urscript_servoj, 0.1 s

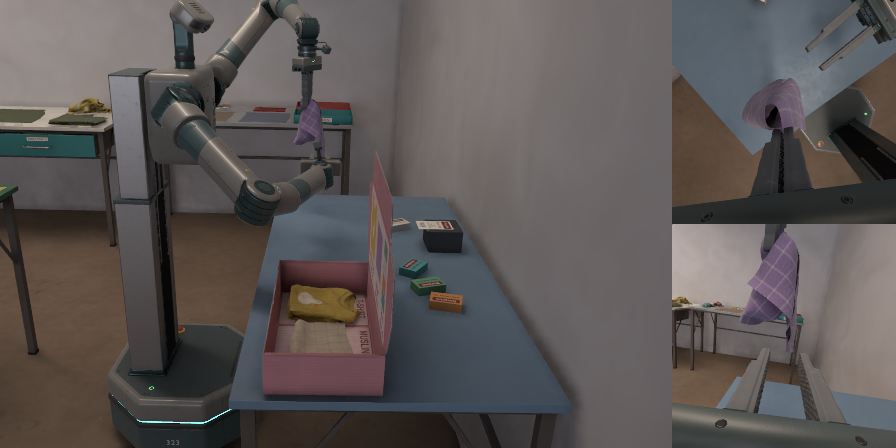R joints 54 44 -74 115 -31 26 -86, 493 38 255, -5 100 -2, 100 5 0, 37. L joints 147 34 -124 122 -49 73 39, 442 164 417, 0 0 -100, -47 -88 0, 2. Torso joints 739. Base. Camera 531 -1984 752, 1 94 -34, 100 0 3
servoj([0.9476, 0.7751, -1.2946, 2.0044, -0.5454, 0.4596, -1.4951]) # right
rq_move(182) # right
servoj([2.5635, 0.5969, -2.1556, 2.1281, -0.8494, 1.2754, 0.6840]) # left
rq_move(251) # left
set_torso([0.739])
set_base([0.000, 0.000, 0.0000])

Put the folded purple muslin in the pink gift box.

servoj([0.9469, 0.7438, -1.2997, 1.9991, -0.5524, 0.4282, -1.4944]) # right
servoj([2.5800, 0.5912, -2.1606, 2.1461, -0.8370, 1.2634, 0.8847]) # left
rq_move(250) # left
set_base([0.000, 0.000, 0.0001])
